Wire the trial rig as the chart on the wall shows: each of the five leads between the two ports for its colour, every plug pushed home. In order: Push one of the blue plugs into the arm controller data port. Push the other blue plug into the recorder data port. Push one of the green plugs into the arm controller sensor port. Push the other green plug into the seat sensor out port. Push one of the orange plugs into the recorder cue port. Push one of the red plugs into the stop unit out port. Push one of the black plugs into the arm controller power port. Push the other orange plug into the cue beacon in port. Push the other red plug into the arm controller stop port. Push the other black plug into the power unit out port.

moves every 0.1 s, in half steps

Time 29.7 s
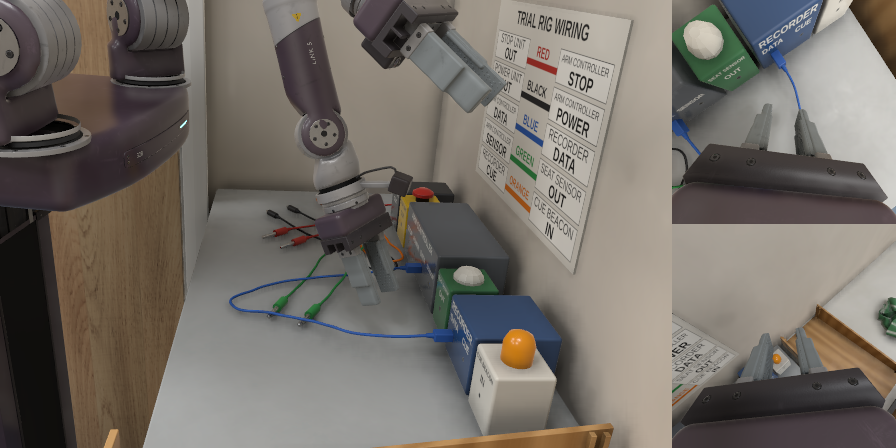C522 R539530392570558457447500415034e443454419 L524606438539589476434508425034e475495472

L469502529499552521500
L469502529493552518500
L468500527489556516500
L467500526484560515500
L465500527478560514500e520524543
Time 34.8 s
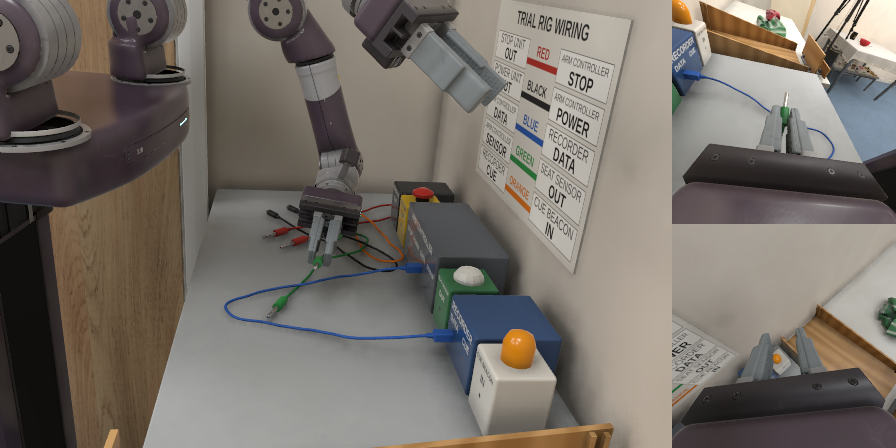C522 R539530392569558457447500415034e443454419 L504602456492533406401489505013e481520512

Re500502500 L523494500479444521500e499512508
Re500502500 L522498503484442522500e498506501
Re500504500 L524502504488440524500e501500492
Re500504500 L526506505493440523500e504494479
Re500504500 L528508506497440522500e498490468
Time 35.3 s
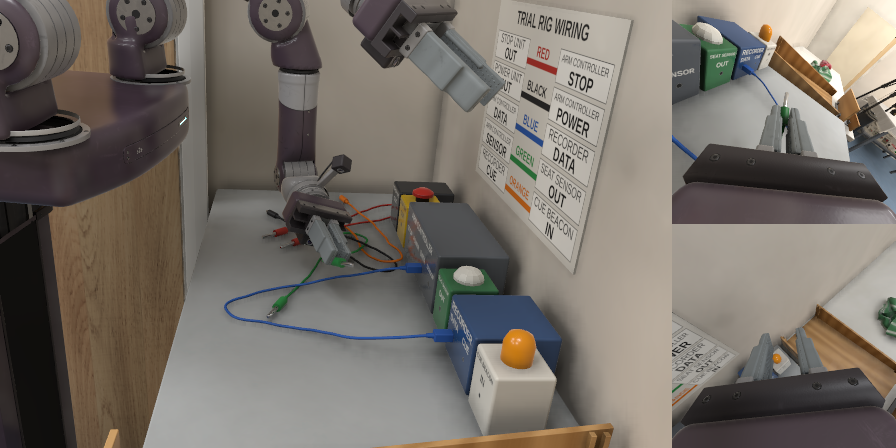C522 R539530392569557457447500415034e443454419 L511603457538525411417466456013e481521511

L527510509502440522500
L527514512506440521500
L527514515510442520500
Re500502500 L528516516513442517500e486474423
L529516515515442516500
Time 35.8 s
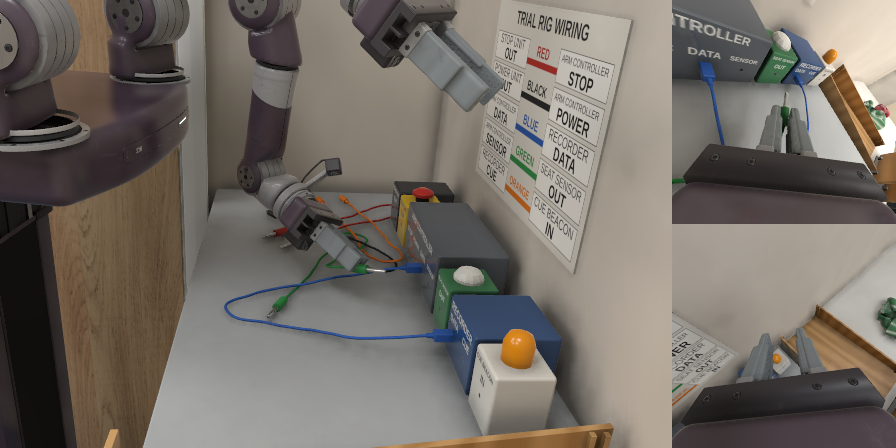C522 R539530392569557457447500415034e443455419 L519607460572540444459459418013e477516496

L532518516517444515500
L536518517521444514500
L540518519521446514500
L538516513516458511500
L533516510510472507500
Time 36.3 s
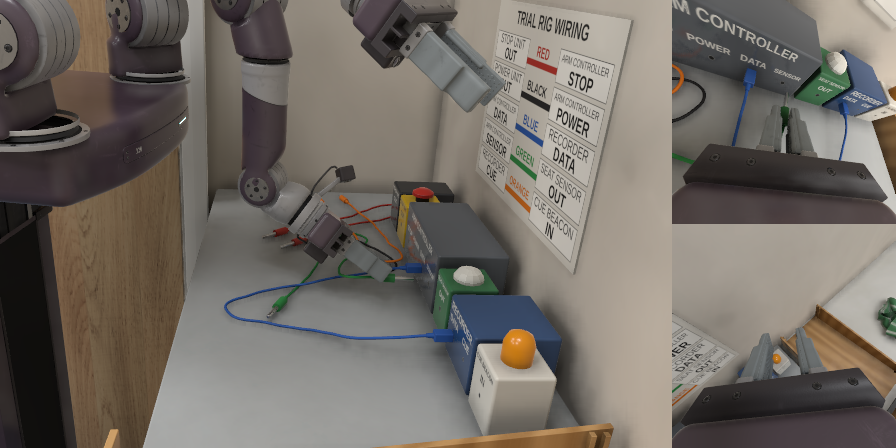C522 R539530392569557457447500415034e443455419 L530612464583554486503471404013e473512479

L522510506505484504500
L510502503
L503498500
hold
hold
hold
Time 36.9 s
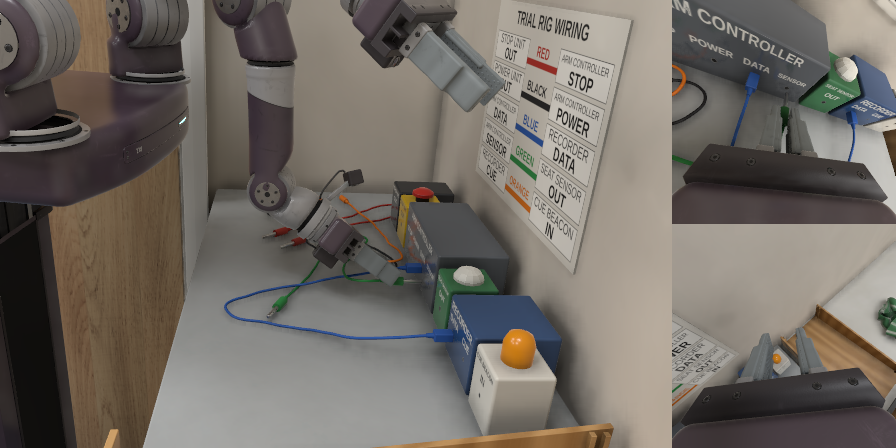C522 R539530392570557457447500415034e443455419 L532613465583555491508472404013e474513478

hold
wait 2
L501500502500498500500
L506504501
L510504500501496502500
L516500501
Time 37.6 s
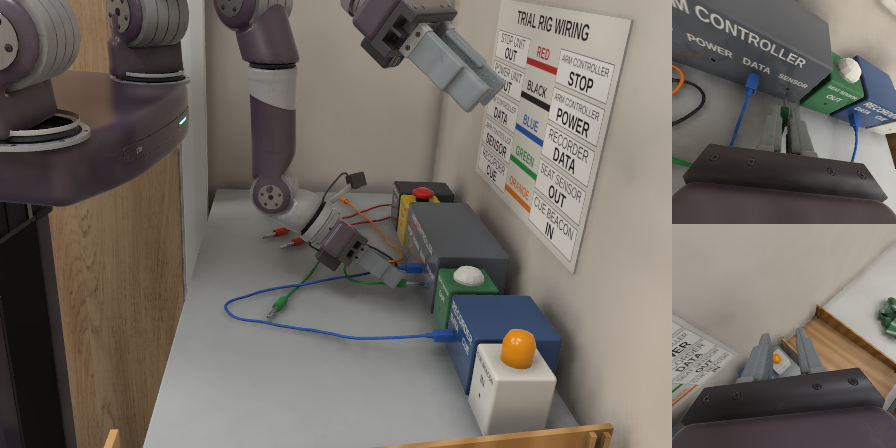C522 R539530392569557457447500415034e443455419 L534614464583556493510472404013e475514477

L514498502500498500500
L510498503
hold
L501500502
hold
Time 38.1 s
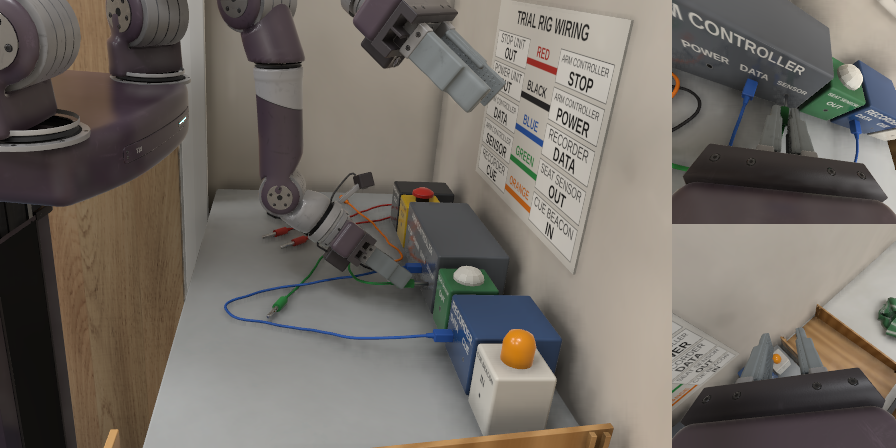C522 R539530392569558457447500415034e443455419 L537614465583556493511472404013e476515478

hold
L502498503
L510500503
L518500504
L524498504
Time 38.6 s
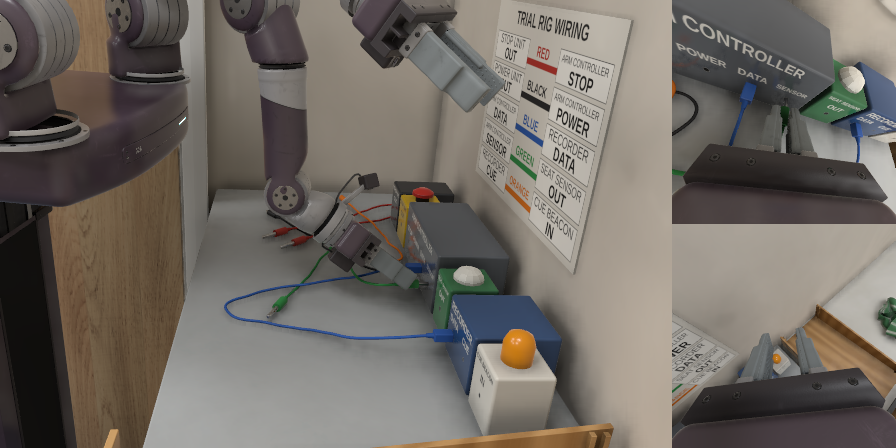C522 R539530392570557457447500415034e443455419 L539614465582556493510473404013e477515478

L529498505
L529498505
L532496506
L528498504
hold
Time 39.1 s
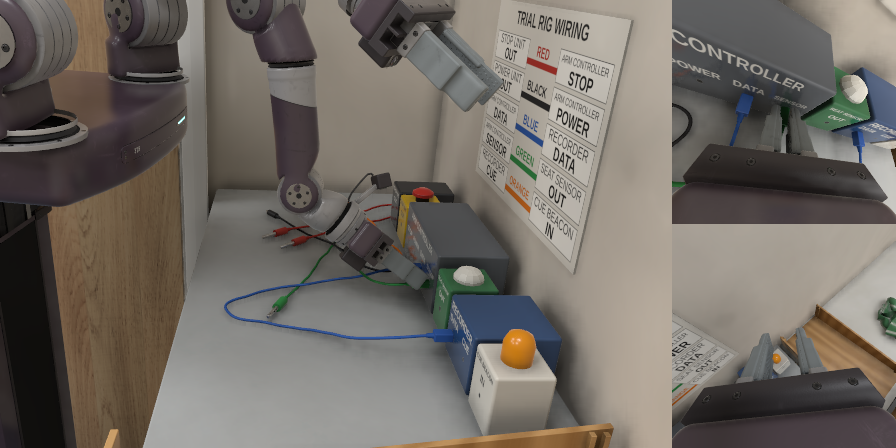C522 R538530392570557457447500415034e443455419 L543614465582557492510473404013e479515480

hold
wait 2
L510498503
L504498502
L498498501
L493498501
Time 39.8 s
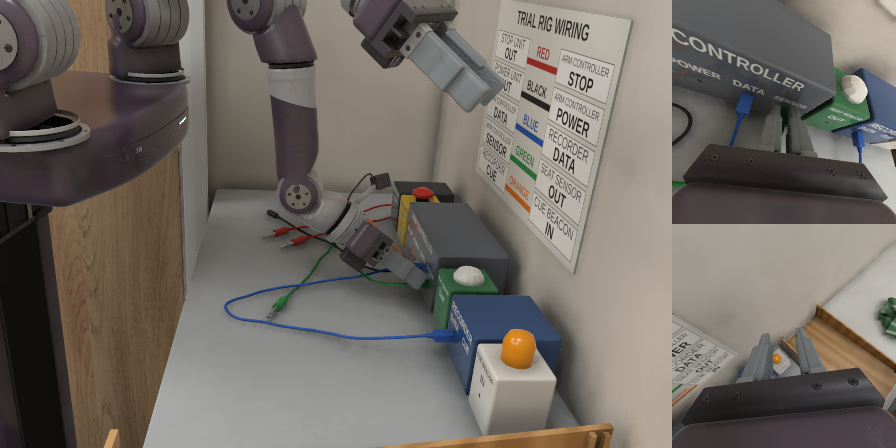C522 R539530392569558457447500415034e443455419 L543614465582556493510473404013e479515480

L491498502
hold
hold
L491498502500500500521
hold
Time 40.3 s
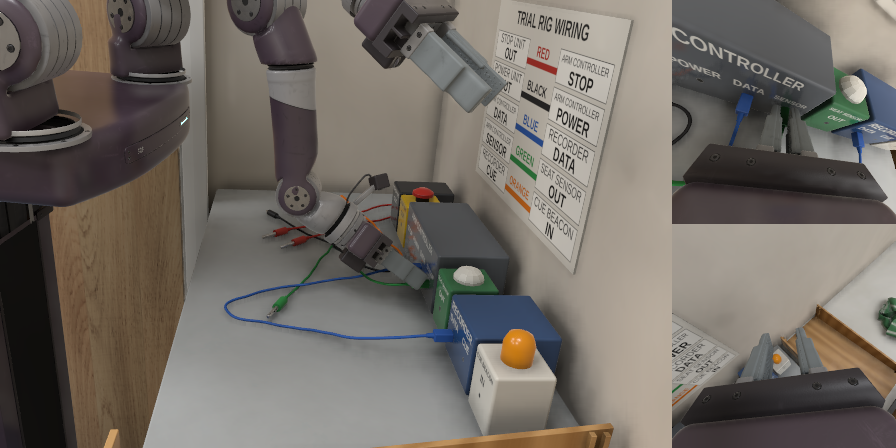C522 R539530392569558457447500415034e442455419 L543614465583555493511472404013e479516479

hold
hold
L494492502
L484480502
L467462503500504500500
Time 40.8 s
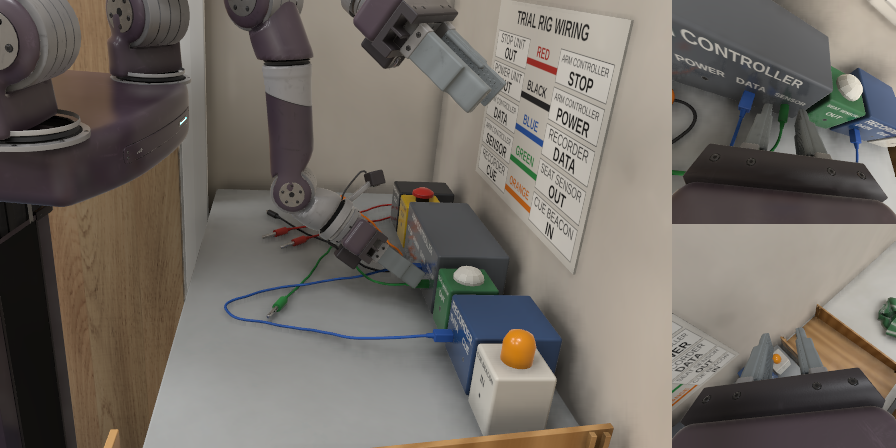C522 R539530392569558457447500415034e443455419 L540612465583556493511472404034e478513479

L447444500500514497500
L442446497499530493500
L448468492499548486500
L456486489498560484500
L457494487498564484500
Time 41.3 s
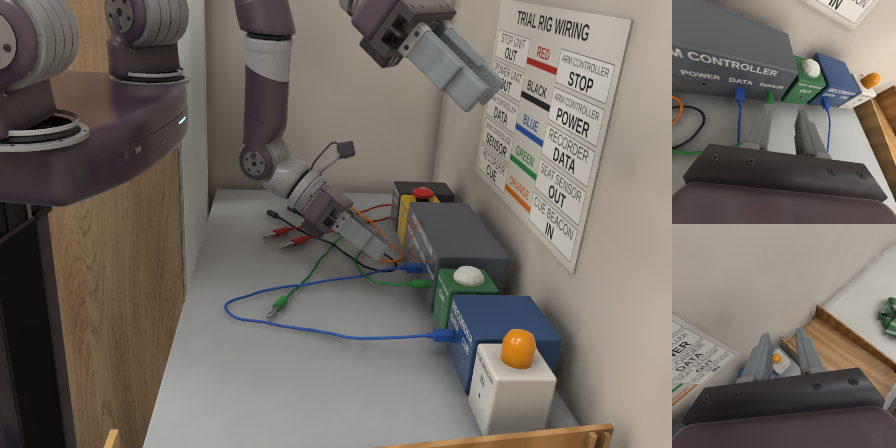C522 R539530392570557457447500415034e443455419 L527602464580549466476473407034e474505487

L453498488501566484500
L450498488501566484500
L451498489501566484500
L453500491502566486500e513518569
Re498502501 L451502492505564486500e500514558
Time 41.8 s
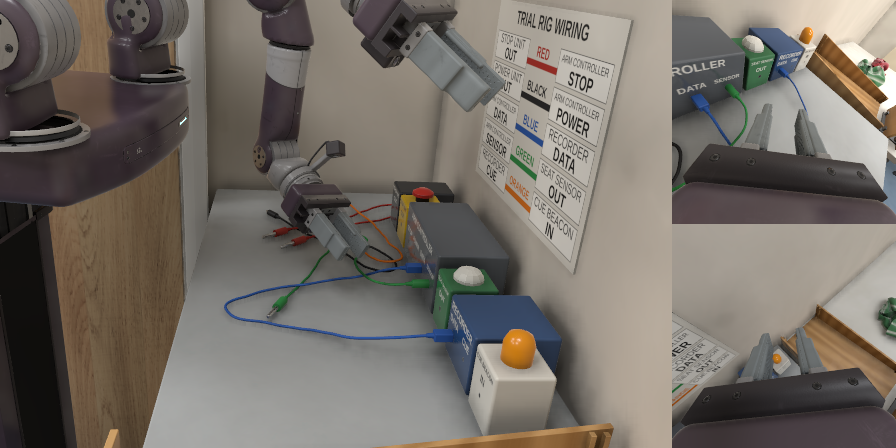C522 R539530392570557457447500415034e442455419 L515602461553541426425483437034e480510505

Re500498500 L450504494506566485500e503512546
L449506496509566488500e513508533
L450510498511566489500
L448514498513566490500
L449518499514564492500
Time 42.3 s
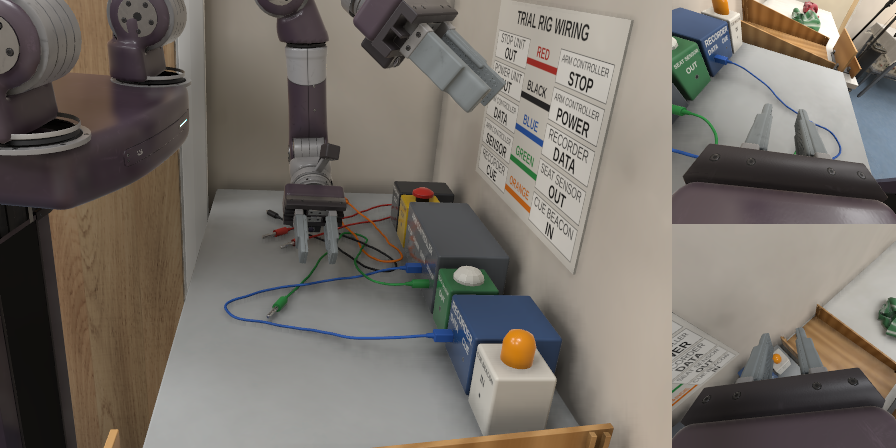C522 R539530392569558457447500415034e443455419 L503604460512544411401496484034e482512513

L448524498517562492500
L449530496518558494500
L458534495515548496500
L474534492510530497500
L487524493506514498500
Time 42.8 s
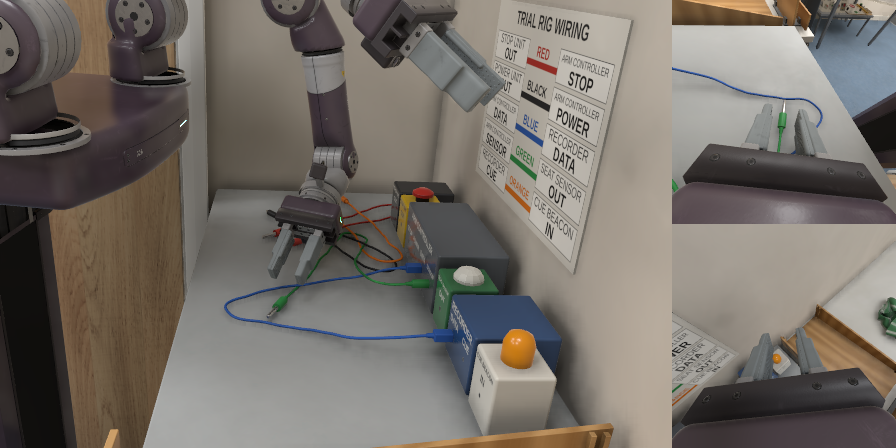C522 R539530392569557457447500415034e442455419 L491613458471557423406500535034e487515506

L493510498
hold
hold
hold
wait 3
L495506496499498498500
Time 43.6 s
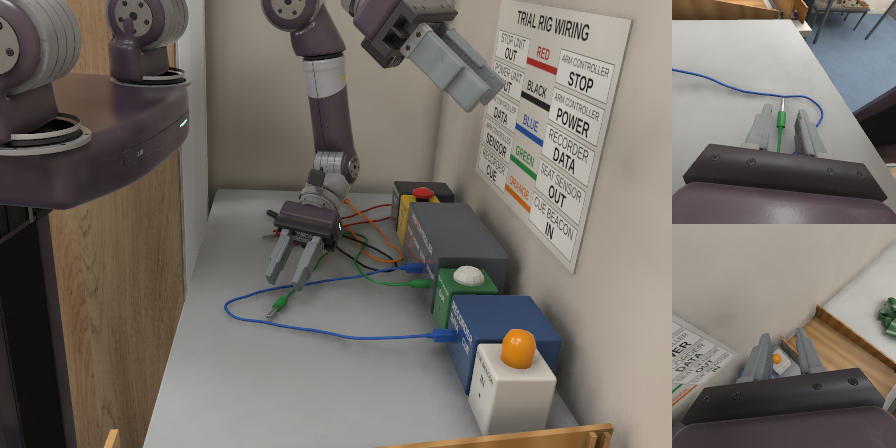C522 R539530392569557457447500415034e442455419 L490614458470558424407500537034e487516506

L495516494499496498500
L495526491500496500500
L497530492500496500500
L498522497499496498500
L497512500
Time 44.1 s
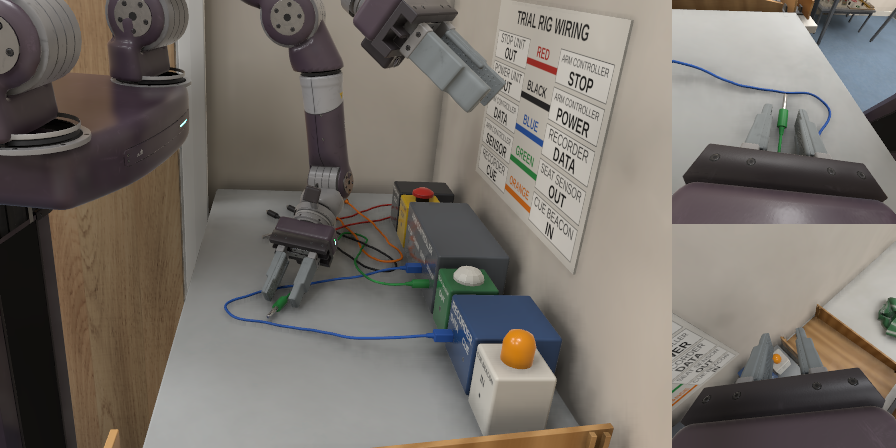C522 R539530392569558457447500415034e442455419 L490621456472557423406500534034e487522505

L498504501
hold
hold
hold
L498502501500500500466
hold
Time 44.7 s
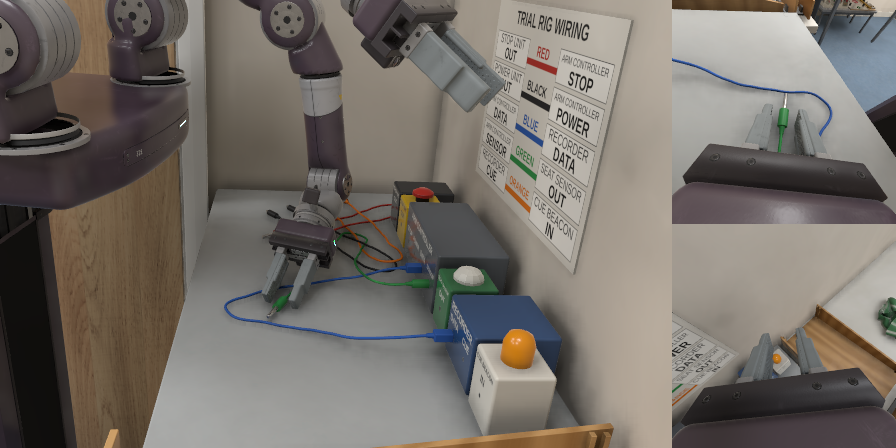C522 R539530392569557457447500415034e443455419 L489621456472556422406501534034e487523505

hold
hold
hold
hold
hold
hold
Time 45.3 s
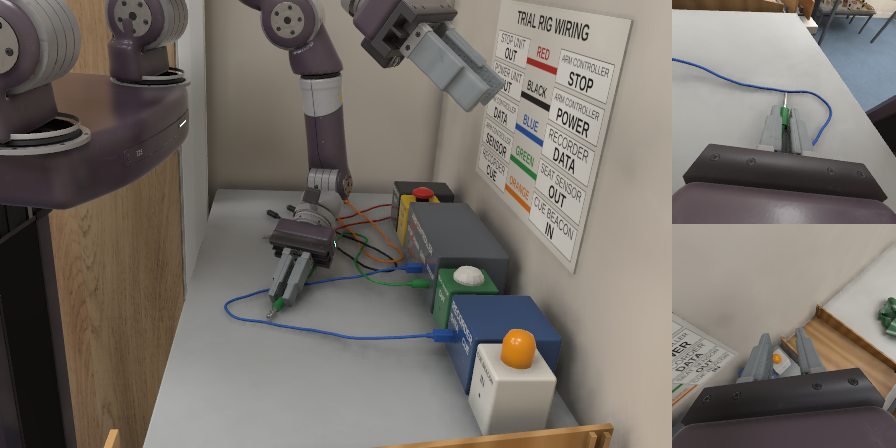C522 R539530392569557457447500415034e443455419 L490621456472556422406500534013e487523505

L501488504503500500500
L503472510504498499500
L505450509510496503500
L508438504518492507500
L513456497531484511500
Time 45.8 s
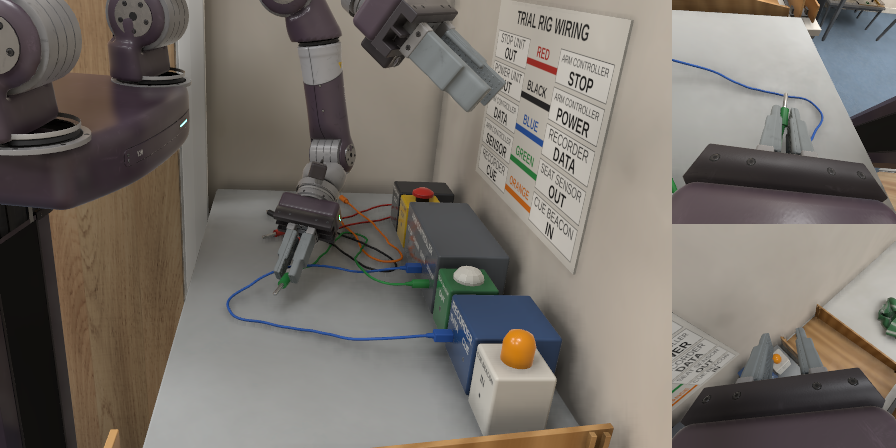C522 R539530392569557457447500415034e442455419 L492611458475564427404494527013e485511505

L519480493544476514500
L525496490548468513500
L525500490546464507500
L525502490544460501500
L527502492540456497500
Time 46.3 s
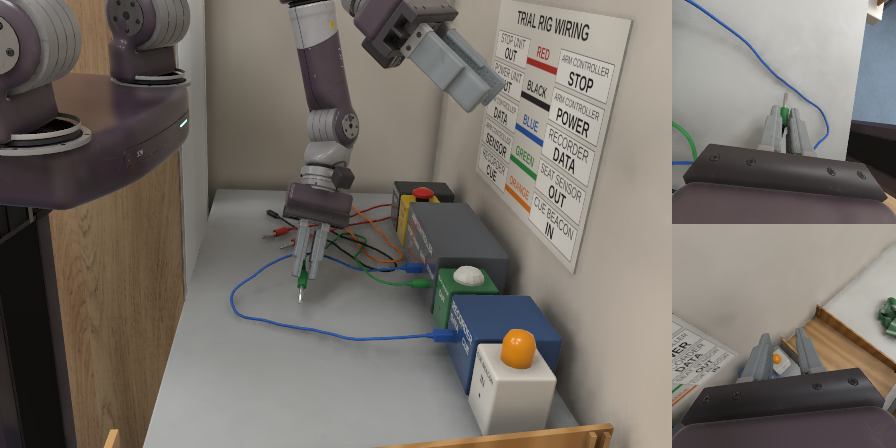C522 R539530392569557457447500415034e442455419 L499610455490588454402482488013e481496494

L527504492537452492500
L528504491533450487500
L530504490528448484500
L530502490523448480500
L531502491516448475500
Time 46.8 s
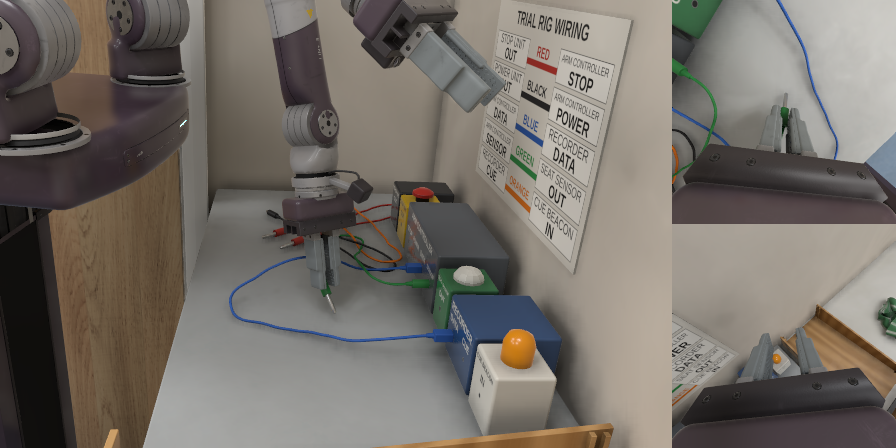C522 R539530392569558457447500415034e443455419 L507611452519596480420504441013e475492481

L533502490511446471500
L533500490506448468500
L533500490500450464500
L534500489492452463500
Re500498500 L534500489488454461500e470550488
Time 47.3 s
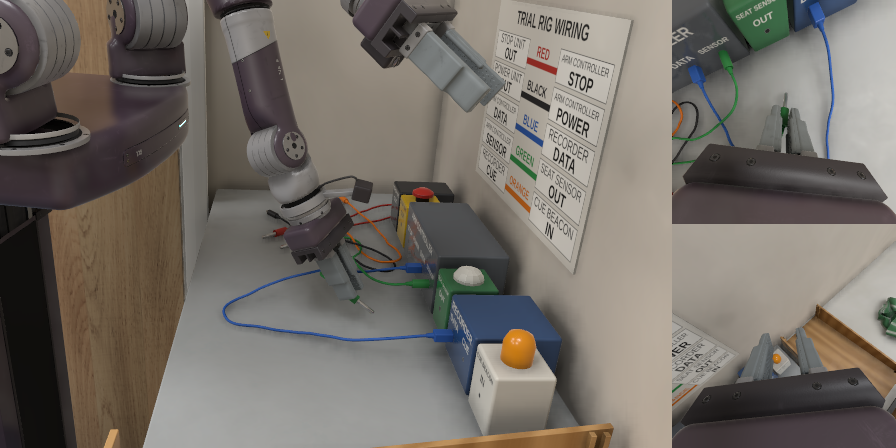C522 R539530392569558457447500415034e443455419 L517611449553585497461521410013e462503478

Re500496500 L534500489482456461500e484546477
L537500486478460459500
Re500498500 L543502487474464460500e497556477
L544504489472468461500
L542506493477478470500
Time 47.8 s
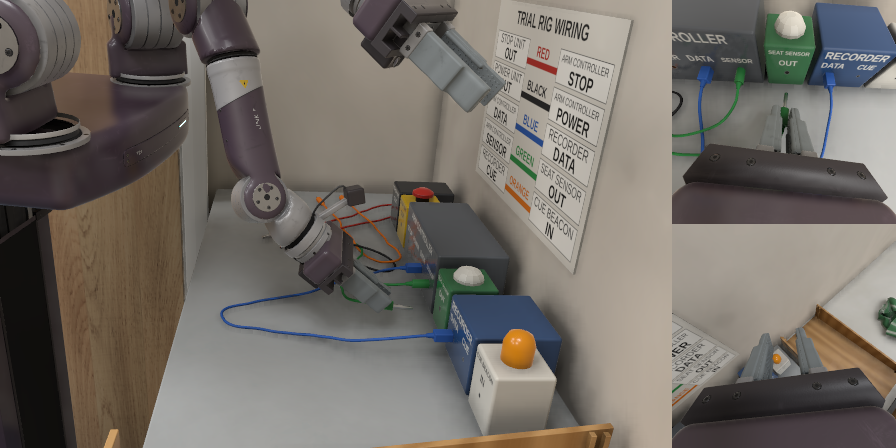C522 R539530392569557457447500415034e443455419 L529612445579561504501506400013e460517472

L534506499484486479500
L521506501491494489500
L510504503
hold
hold
hold
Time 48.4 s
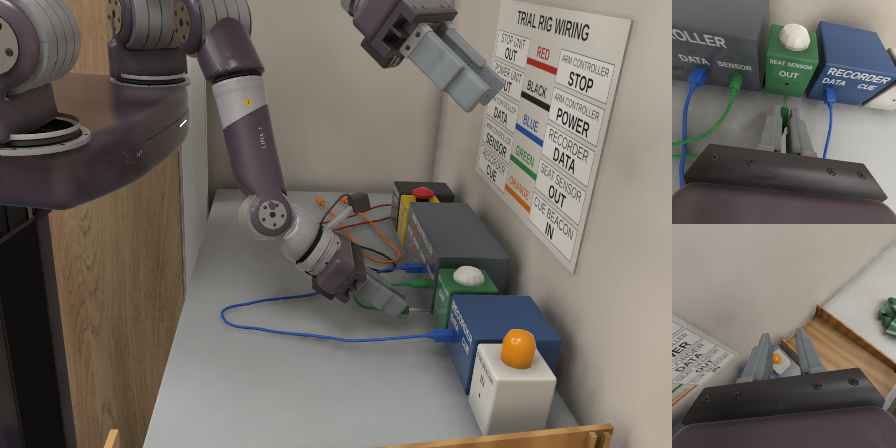C522 R539530392569557457447500415034e443455419 L533613445583555504505500400013e462523471

L498500501500498500500
hold
hold
hold
L503496500
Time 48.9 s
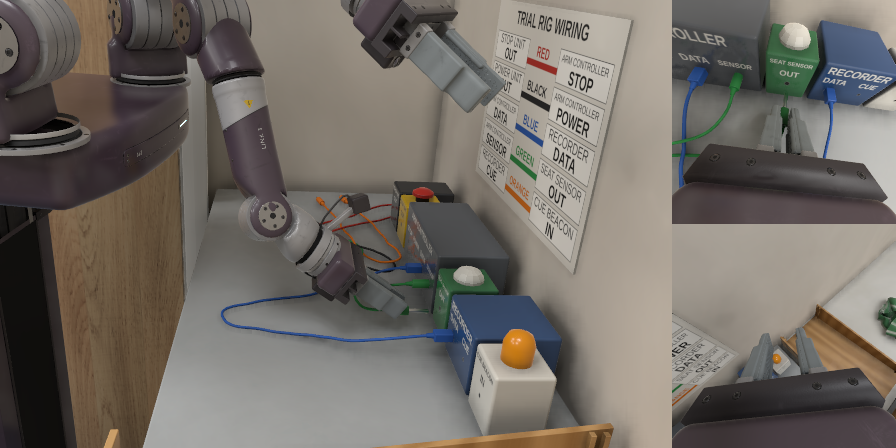C522 R539530392569558457447500415034e443455419 L533613445583556505506500400013e462523471

L506496501499498498500
L511496501499496498500
L514496502499494498500
L515496503
L517496502500496497500
